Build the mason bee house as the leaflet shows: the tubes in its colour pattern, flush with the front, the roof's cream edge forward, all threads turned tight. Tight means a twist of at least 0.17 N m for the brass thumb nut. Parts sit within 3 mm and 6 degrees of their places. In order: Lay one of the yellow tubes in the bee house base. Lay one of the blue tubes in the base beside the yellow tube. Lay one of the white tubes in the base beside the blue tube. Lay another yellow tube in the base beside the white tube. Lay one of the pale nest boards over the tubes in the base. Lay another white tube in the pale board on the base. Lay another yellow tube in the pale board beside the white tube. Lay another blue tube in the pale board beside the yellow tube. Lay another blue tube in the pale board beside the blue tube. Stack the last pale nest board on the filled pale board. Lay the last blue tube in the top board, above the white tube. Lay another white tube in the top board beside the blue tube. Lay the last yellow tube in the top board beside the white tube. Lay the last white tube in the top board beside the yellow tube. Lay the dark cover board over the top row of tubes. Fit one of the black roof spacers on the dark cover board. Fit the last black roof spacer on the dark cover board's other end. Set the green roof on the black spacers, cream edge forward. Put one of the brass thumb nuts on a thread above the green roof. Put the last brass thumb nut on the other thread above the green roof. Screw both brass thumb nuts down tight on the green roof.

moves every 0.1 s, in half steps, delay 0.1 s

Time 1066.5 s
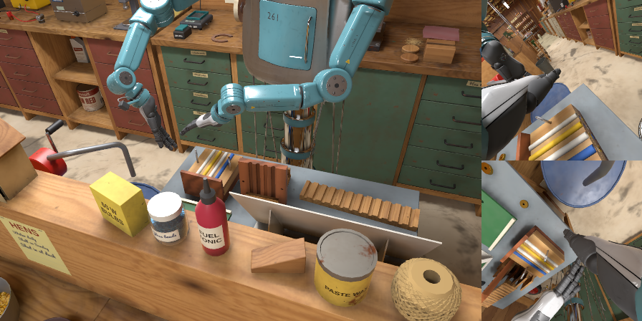C540 R445669486592529475477594524030t555604574i527644597m504653602e431597553 L469685491504599509592500461030t556396574i527357597m504347602e559636480

R524474528485500508500 L546458467492498497500t501501500
R535484543476500510500 L569464453491498494500t501501500
R542498550472502511500 L582472445491498492500t499500500
R546508550471502513500e477484585 L587480440489498492500
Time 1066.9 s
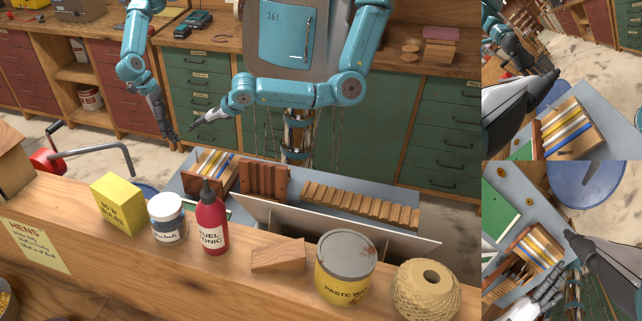C540 R451665493590531469470595510030t555604574i527644597m504653602e423591570 L482677482507600503593494463030t557397574i527357597m504346602e570637473

R546512550471502513500e485486577 L590482438487498492500
R547510546471500513500e491490567 L590482438489498492500
R548510539471500513500e494490550 L589482440490498490500
R549508524469502513500e497494532 L588482438490498490500
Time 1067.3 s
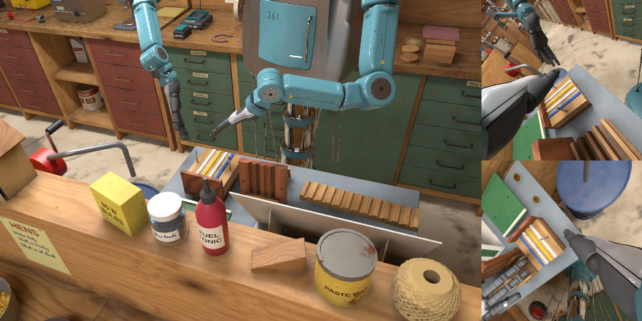C540 R461668503586534462460591490030t555604574i527644597m504653602e421588583 L501673468512599494593486465030t555396574i527357597m504346602e586634465

R551508513469502513500e501506520 L588482438487498492500
R551504500472502511500e502516511 L583482443489498492500
R550502490476500508500e508542512 L573484450491498492500
R548504482478500508500e513562518 L567484453491498492500
